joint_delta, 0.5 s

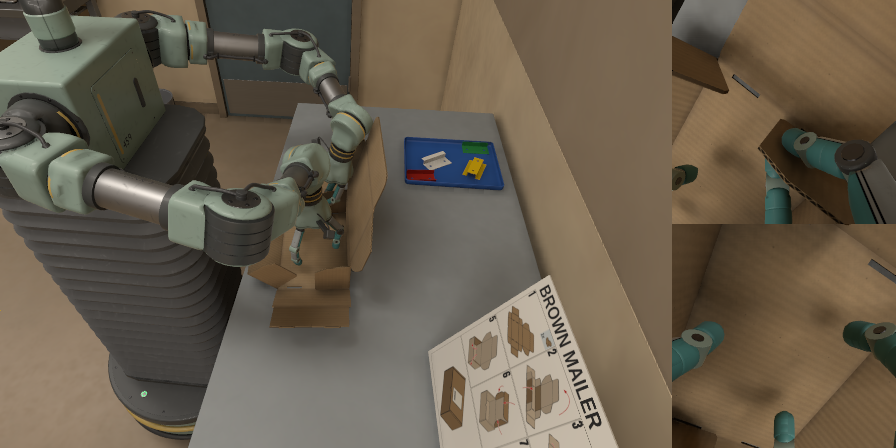R joints 85 16 -107 99 -123 86 54, 457 -30 44, 0 0 -100, -100 -10 0, 96, tips 0 -57 147, 49 28 147, -48 28 147. L joints 79 26 -95 86 -117 104 99, 468 119 53, -28 -3 -96, 30 95 -11, 68, tips 0 7 146, 96 -56 128, -2 -7 145. Torso joints 383. Base. Camera 582 -694 802, -7 70 -72, 99 10 0

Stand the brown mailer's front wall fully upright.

R560496538644510566601503t500499500i501501500m498502500 L494501501496502496496485t500491495i502499499m506510495 B500500500
